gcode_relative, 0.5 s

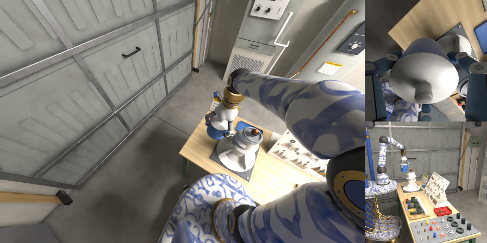R 360 213 997, 1 1 -100, 39 -92 0, 89, tips 0 -56 147, 44 25 147, -44 26 146. Base. Camera 0 190 1483, 48 31 -82, 54 -84 0

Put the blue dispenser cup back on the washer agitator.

G91 G1 X23.2 Y-66.2 Z85.7 A-0.4 B-0.1 C0.0 S74.7
